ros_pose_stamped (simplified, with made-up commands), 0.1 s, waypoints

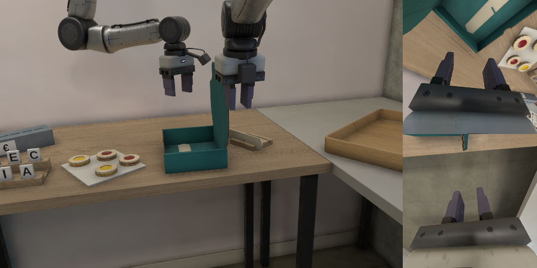R 213 -241 1006, 2 15 -99, 100 -9 1, 26. L 184 77 982, 0 0 -100, -93 -37 0, 56. Base. Camera -139 -894 1181, 35 88 -32, 92 -39 -4
right_pose: {position: {x: 0.2130, y: -0.2407, z: 1.0056}, orientation: {x: -0.736, y: -0.673, z: -0.059, w: 0.047}}
right_gripper: {position: 0.0263}
left_pose: {position: {x: 0.1839, y: 0.0768, z: 0.9824}, orientation: {x: -0.828, y: 0.561, z: 0.002, w: 0.002}}
left_gripper: {position: 0.0560}
base: {forward: 0.0000, left: 0.0000, turn_left: 0.000}

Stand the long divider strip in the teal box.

right_pose: {position: {x: 0.1765, y: -0.2403, z: 1.0219}, orientation: {x: -0.787, y: -0.606, z: -0.091, w: 0.068}}
left_pose: {position: {x: 0.1721, y: 0.0226, z: 0.9202}, orientation: {x: -0.707, y: 0.707, z: -0.001, w: -0.002}}
base: {forward: -0.0003, left: -0.0001, turn_left: 0.000}
